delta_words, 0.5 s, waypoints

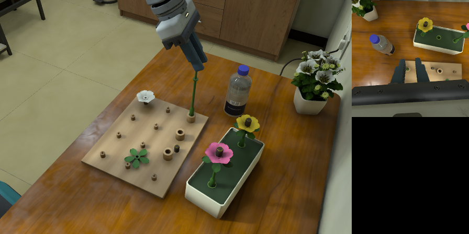R 69 409 565, 51 85 -16, -31 0 -95, 20. Camera 631, 3 72 69, 100 -4 0

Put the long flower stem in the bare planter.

R left 3 down 14 away 26 ccw 2
